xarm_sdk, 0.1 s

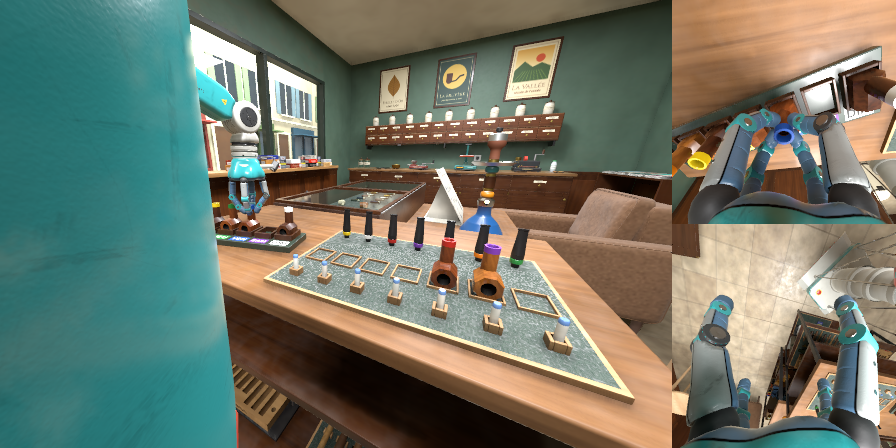R 341 -299 1128, 0 0 -100, 0 100 0, 126, tips 0 -73 123, 72 0 123, 0 72 123, -72 0 123. L 234 676 938, -1 -1 -100, 92 -40 0, 14, tips 0 14 123, 14 0 123, 0 -13 123, -13 0 123. Base. Head 58 16. Camera 126 80 1065, 50 82 -28, 85 -53 0
right.set_servo_cartesian([340.9, -298.8, 1127.8, 179.7, -0.2, -179.9])
right.set_gripper_position(850)
right.move_thumb(0.0, -72.6, 123.2)
right.move_index(72.4, 0.0, 123.3)
right.move_middle(0.0, 72.4, 123.3)
right.move_ring(-72.4, 0.0, 123.3)
left.set_servo_cartesian([234.5, 675.7, 938.0, -179.9, 0.6, 66.3])
left.set_gripper_position(97)
left.move_thumb(0.0, 14.4, 122.7)
left.move_index(14.4, 0.0, 123.2)
left.move_middle(0.0, -13.4, 123.0)
left.move_ring(-13.0, 0.0, 123.3)
base.move(0.0, 0.0, 0.0)
head.move(58.3, 16.5)

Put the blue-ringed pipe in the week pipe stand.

left.set_servo_cartesian([234.2, 675.9, 937.5, -179.9, 0.6, 66.3])
left.set_gripper_position(128)
left.move_thumb(0.0, 17.4, 123.0)
left.move_index(17.4, 0.0, 123.4)
left.move_middle(0.0, -16.3, 123.2)
left.move_ring(-16.0, 0.0, 123.6)
